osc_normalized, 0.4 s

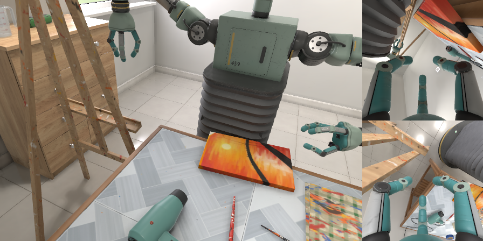R 312 -417 272, 0 0 -100, 0 100 0, 49, tips 0 -33 147, 28 16 146, -28 16 146. L 277 266 121, 32 -94 -10, 40 23 -89, 50, tips 0 33 147, 28 -16 147, -28 -16 147. Camera 1013 120 559, -77 -32 -55, -42 91 5

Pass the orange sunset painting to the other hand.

[0.000, 0.000, 0.000, 0.000, 0.000, 0.000, 0.30, 0.000, 0.000, 0.000, 0.000, 0.000, 0.000, 0.000, 0.000, 0.000, -0.176, -0.024, -0.293, -0.234, 0.283, 0.270, 0.29, 0.000, 0.000, 0.000, 0.000, 0.000, 0.000, 0.000, 0.000, 0.000]
